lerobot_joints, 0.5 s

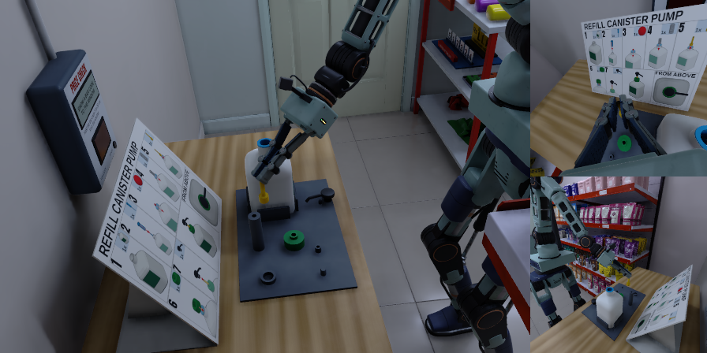R joints 12 31 17 118 146 20 13, 656 108 217, 72 32 -61, 40 -92 0, 8. Torso joints 418. Camera 716 903 804, -6 -80 -60, -98 15 -10
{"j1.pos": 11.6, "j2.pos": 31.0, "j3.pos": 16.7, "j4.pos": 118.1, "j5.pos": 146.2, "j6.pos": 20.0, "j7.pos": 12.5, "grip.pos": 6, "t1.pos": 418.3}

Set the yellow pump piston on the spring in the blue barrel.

{"j1.pos": 31.3, "j2.pos": 21.2, "j3.pos": 27.6, "j4.pos": 122.3, "j5.pos": 134.7, "j6.pos": 14.0, "j7.pos": 24.1, "grip.pos": 0, "t1.pos": 418.7}
